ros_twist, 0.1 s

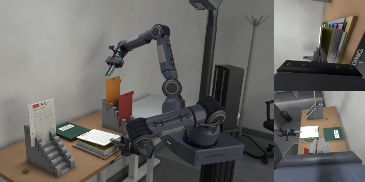R 384 -480 384, 55 44 -71, 62 -79 -1, 14. L 419 -158 73, 63 -77 -6, -4 5 -100, 3. Base. Camera 718 1175 746, -29 -92 -27, -95 29 4

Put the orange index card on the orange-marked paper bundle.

right_twist: {linear: {x: -0.179, y: -0.148, z: 0.002}, angular: {x: 0.00, y: 0.00, z: 0.00}}
right_gripper: {position: 0.014}
left_twist: {linear: {x: 0.000, y: 0.000, z: 0.000}, angular: {x: 0.00, y: 0.00, z: 0.00}}
left_gripper: {position: 0.000}
cmd_vel: {linear: {x: 0.000, y: 0.000}, angular: {z: 0.00}}
